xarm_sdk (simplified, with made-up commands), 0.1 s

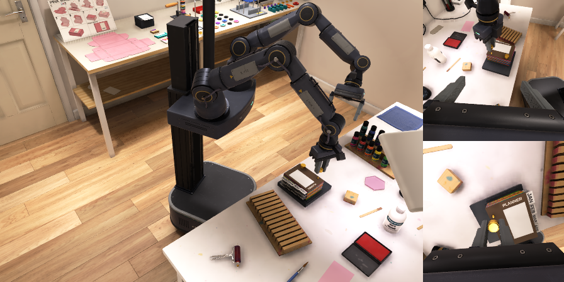R 582 -208 880, 0 0 -100, -69 -73 0, 20. L 590 16 1013, -6 -72 -69, -98 17 -10, 110. Base. Camera 623 -1262 1826, -35 69 -64, 89 45 0
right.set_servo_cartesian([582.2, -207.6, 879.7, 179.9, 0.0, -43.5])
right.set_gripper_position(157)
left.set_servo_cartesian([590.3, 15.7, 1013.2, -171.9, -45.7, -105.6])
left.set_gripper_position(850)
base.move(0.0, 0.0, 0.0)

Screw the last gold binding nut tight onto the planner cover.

right.set_servo_cartesian([582.3, -207.6, 865.8, 179.9, 0.0, -43.6])
right.set_gripper_position(0)
left.set_servo_cartesian([590.3, 15.5, 1013.2, -171.9, -45.7, -105.6])
base.move(0.1, 0.0, 0.0)
